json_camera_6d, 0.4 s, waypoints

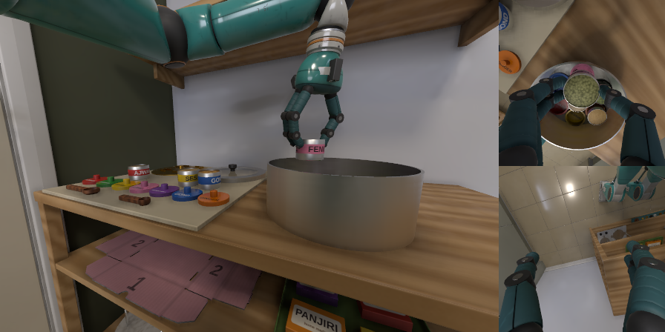R 387 -74 -183, 0 99 15, -82 -9 56, 126, tips 0 -75 146, 12 74 147, -12 74 147. L 123 -54 335, -5 96 28, 95 -4 30, 46, tips 0 33 145, 12 -30 146, -12 -31 146. Base. Head 34 9. Camera 121, 0 -99 -15
{"right": {"position": [0.387, -0.074, -0.183], "rotation": [-0.566, 0.124, -0.815, -0.824, -0.090, 0.559], "gripper": 0.126, "thumb": [0.000, -0.075, 0.146], "index": [0.012, 0.074, 0.147], "middle": [-0.012, 0.074, 0.147]}, "left": {"position": [0.123, -0.054, 0.335], "rotation": [-0.301, -0.286, 0.910, 0.952, -0.039, 0.303], "gripper": 0.046, "thumb": [0.000, 0.033, 0.145], "index": [0.012, -0.030, 0.146], "middle": [-0.012, -0.031, 0.146]}, "base": [0.000, 0.000, 0.000], "head": [0.601, 0.150]}

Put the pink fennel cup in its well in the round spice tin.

{"right": {"position": [0.387, -0.074, -0.183], "rotation": [-0.566, 0.124, -0.815, -0.824, -0.090, 0.559], "gripper": 0.126, "thumb": [0.000, -0.075, 0.146], "index": [0.012, 0.074, 0.147], "middle": [-0.012, 0.074, 0.147]}, "left": {"position": [0.125, -0.004, 0.343], "rotation": [-0.295, -0.283, 0.912, 0.955, -0.046, 0.294], "gripper": 0.031, "thumb": [0.000, 0.017, 0.141], "index": [0.012, -0.017, 0.144], "middle": [-0.012, -0.019, 0.143]}, "base": [0.000, 0.000, 0.000], "head": [0.600, 0.150]}
